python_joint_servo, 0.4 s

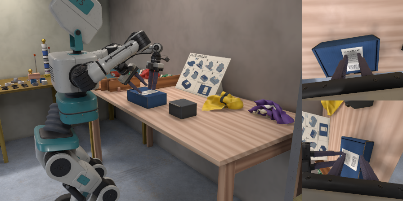R joints 120 3 -108 116 -114 73 20, 459 63 122, 68 12 -72, -71 -13 -70, 50. L joints 100 14 -95 52 -72 101 -131, 547 118 100, -20 -4 -98, 18 -98 0, 34. Torso joints 238. Base. Camera -198 -1457 536, 41 87 -29, 90 -43 -2
right.servo_j([2.087, 0.057, -1.886, 2.018, -1.997, 1.281, 0.345])
right.gripper.move(0.050)
left.servo_j([1.740, 0.243, -1.665, 0.911, -1.251, 1.767, -2.280])
left.gripper.move(0.034)
torso.move(0.238)
base.move(0.000, 0.000, 0.000)

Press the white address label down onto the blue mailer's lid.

right.servo_j([2.125, 0.367, -1.834, 1.912, -1.611, 1.245, -0.183])
right.gripper.move(0.060)
left.servo_j([1.720, 0.327, -1.662, 1.120, -1.250, 1.713, -2.163])
